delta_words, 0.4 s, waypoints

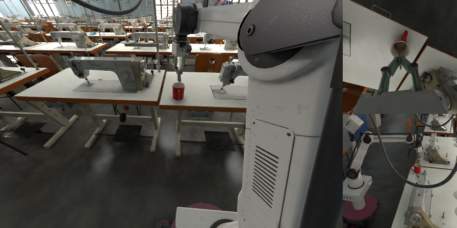R 48 279 666, 0 100 0, -88 0 -48, 3. Base. Camera 1214, 0 68 74, 100 0 0

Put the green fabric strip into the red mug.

R down 41 tipaway 0 close 3
